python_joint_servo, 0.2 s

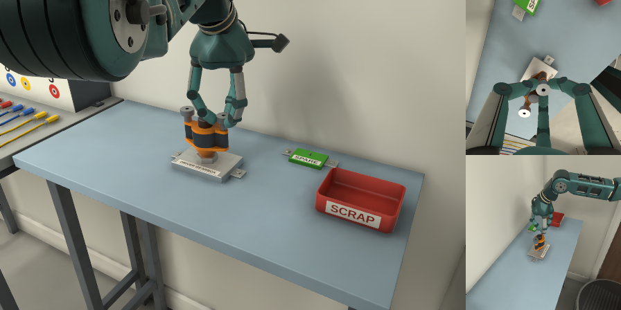R joints -28 15 83 -11 -59 -163, 488 198 113, 0 0 -100, -97 -23 0, 19, tips 0 -18 152, 15 9 152, -16 9 152. Torso joints 831. Base. Camera 54 -204 393, 64 56 -52, 66 -76 -1
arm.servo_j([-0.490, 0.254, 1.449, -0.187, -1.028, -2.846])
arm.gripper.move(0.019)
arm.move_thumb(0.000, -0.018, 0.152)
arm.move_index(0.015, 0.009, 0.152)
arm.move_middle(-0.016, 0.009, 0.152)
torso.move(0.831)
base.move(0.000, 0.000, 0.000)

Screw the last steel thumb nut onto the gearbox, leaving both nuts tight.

arm.servo_j([-0.528, 0.269, 1.427, -0.363, -1.091, -2.559])
arm.gripper.move(0.004)
arm.move_thumb(0.000, -0.007, 0.146)
arm.move_index(-0.001, -0.001, 0.143)
arm.move_middle(0.000, 0.001, 0.144)
